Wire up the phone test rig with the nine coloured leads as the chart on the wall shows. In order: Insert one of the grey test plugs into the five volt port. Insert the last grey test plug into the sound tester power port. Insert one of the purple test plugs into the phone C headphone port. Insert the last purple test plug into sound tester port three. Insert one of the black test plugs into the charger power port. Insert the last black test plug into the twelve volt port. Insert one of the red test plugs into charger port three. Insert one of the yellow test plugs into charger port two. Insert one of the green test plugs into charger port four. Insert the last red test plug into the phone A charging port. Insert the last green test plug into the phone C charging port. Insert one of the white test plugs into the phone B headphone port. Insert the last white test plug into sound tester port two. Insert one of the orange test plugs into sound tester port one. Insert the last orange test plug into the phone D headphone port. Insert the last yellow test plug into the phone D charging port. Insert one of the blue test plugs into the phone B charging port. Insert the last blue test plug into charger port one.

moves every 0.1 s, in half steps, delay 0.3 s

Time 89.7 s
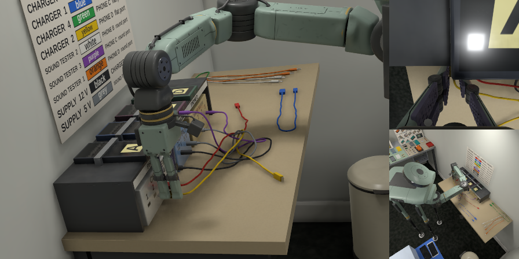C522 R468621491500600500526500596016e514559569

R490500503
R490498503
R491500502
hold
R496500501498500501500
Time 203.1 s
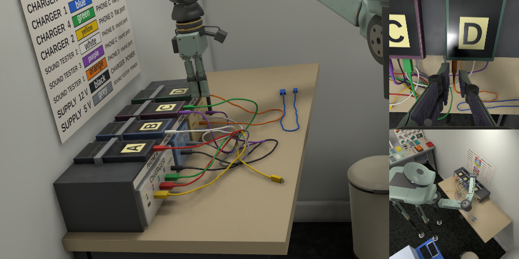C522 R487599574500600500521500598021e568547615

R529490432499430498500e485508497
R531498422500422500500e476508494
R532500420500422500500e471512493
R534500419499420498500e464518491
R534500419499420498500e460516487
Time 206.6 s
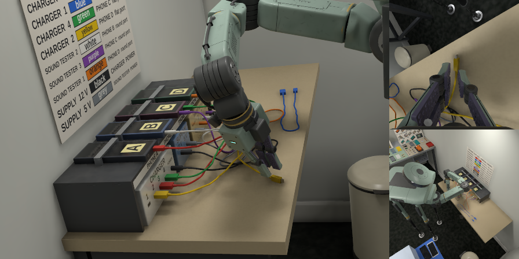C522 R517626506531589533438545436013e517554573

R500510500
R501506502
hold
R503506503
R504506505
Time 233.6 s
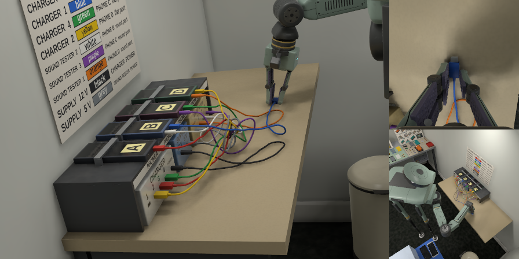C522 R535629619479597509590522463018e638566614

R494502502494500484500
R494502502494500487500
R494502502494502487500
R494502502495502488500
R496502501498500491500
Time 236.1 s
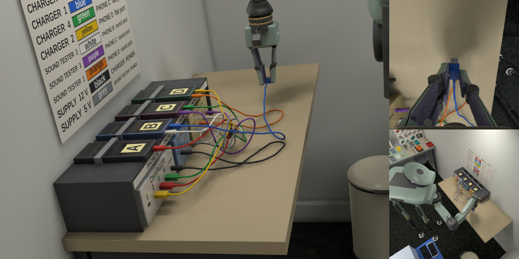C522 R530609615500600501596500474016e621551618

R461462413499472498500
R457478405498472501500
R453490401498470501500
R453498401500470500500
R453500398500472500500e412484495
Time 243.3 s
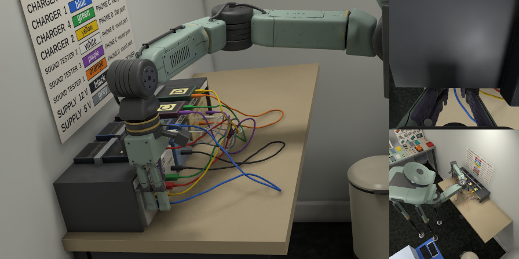C522 R462622484500600500525500597016e511562560

R496500501
R494500502
R490500503
R488500505
R485500504
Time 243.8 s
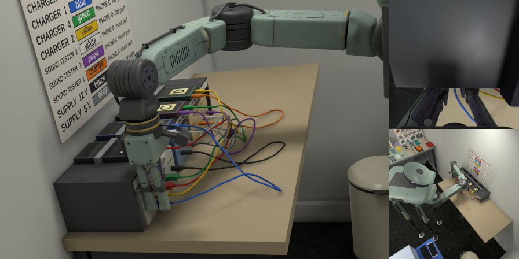C522 R462622484501600500525500597016e511562560

R484500506
hold
hold
R493500504
R498500501501502504510
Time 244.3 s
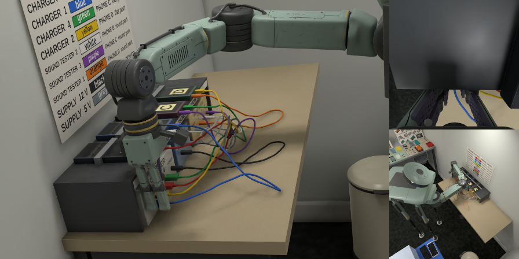C522 R462622484502600500524500597016e511563559

R500500500500500503508
R500498500500500503500
hold
hold
R503494500
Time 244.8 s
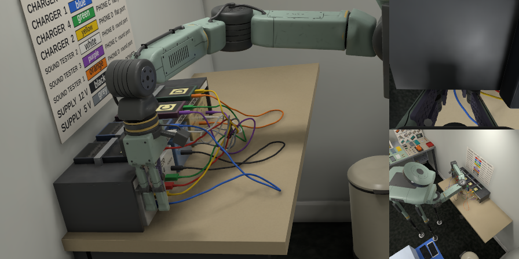C522 R462622484500600500524500597024e511563560

R504486499500500500518
R513472497
R523462493e505474503
R536454490e508470506
R547448487e508466504
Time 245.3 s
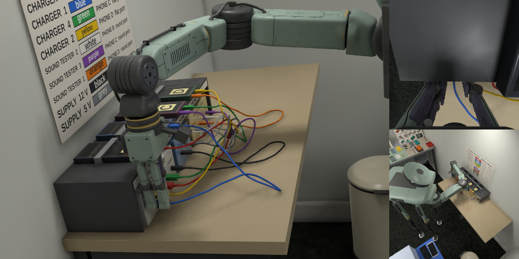C522 R464618483500600500525500597034e511561561

R557448484
R560448484
R558454485
R547462487
R536472490
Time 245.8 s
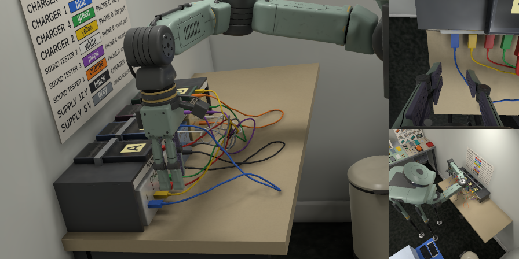C522 R477605480499600500524500597042e513553562

R522482495
R510492497
hold
hold
hold
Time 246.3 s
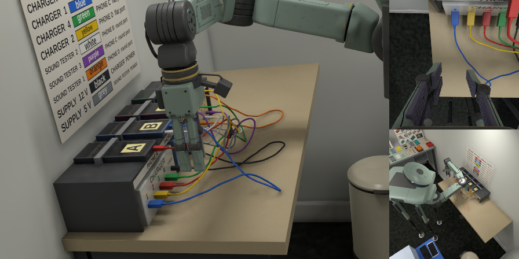C522 R484599478500600500524500597042e515550563

R500500500
hold
hold
hold
hold
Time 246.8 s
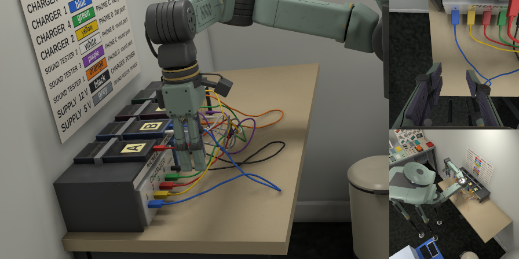C522 R484600478500600500524500597042e514550562

hold
hold
hold
hold
hold
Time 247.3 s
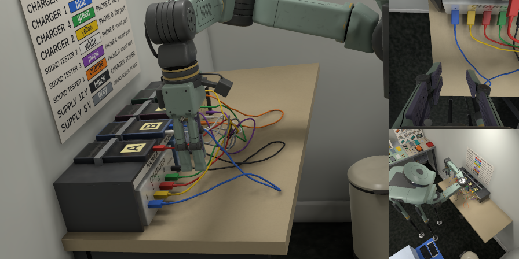C522 R484600478500600500524500597042e514550562

done
